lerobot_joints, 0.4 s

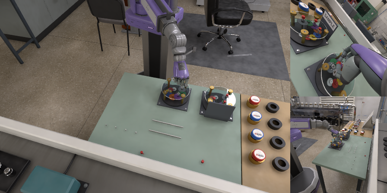R joints -52 84 28 -10 -47 16, 433 487 99, 0 0 -100, 76 65 1, 0, tips 18 36 104, 19 59 104, 7 33 75, -8 29 69, -17 31 61. Torso joints 706. Base. Camera 1114 718 852, -52 -37 -77, -54 84 -4
{"j1.pos": -52.4, "j2.pos": 83.6, "j3.pos": 28.3, "j4.pos": -9.6, "j5.pos": -47.2, "j6.pos": 16.0, "grip.pos": 0, "thumb_x.pos": 17.5, "thumb_y.pos": 36.2, "thumb_z.pos": 103.8, "index_x.pos": 19.3, "index_y.pos": 58.5, "index_z.pos": 104.4, "middle_x.pos": 6.7, "middle_y.pos": 32.9, "middle_z.pos": 75.3, "ring_x.pos": -8.1, "ring_y.pos": 29.3, "ring_z.pos": 69.4, "little_x.pos": -16.9, "little_y.pos": 30.7, "little_z.pos": 61.2, "t1.pos": 706.1, "forward.pos": 0.0, "left.pos": 0.0, "turn_left.pos": 0.0}

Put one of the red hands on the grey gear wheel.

{"j1.pos": -52.5, "j2.pos": 82.2, "j3.pos": 29.1, "j4.pos": -9.7, "j5.pos": -46.0, "j6.pos": 16.3, "grip.pos": 0, "thumb_x.pos": 17.5, "thumb_y.pos": 37.6, "thumb_z.pos": 102.8, "index_x.pos": 19.9, "index_y.pos": 54.7, "index_z.pos": 102.5, "middle_x.pos": 6.6, "middle_y.pos": 32.8, "middle_z.pos": 75.1, "ring_x.pos": -8.3, "ring_y.pos": 29.4, "ring_z.pos": 67.7, "little_x.pos": -16.2, "little_y.pos": 30.8, "little_z.pos": 61.9, "t1.pos": 706.2, "forward.pos": 0.0, "left.pos": -0.1, "turn_left.pos": 0.0}
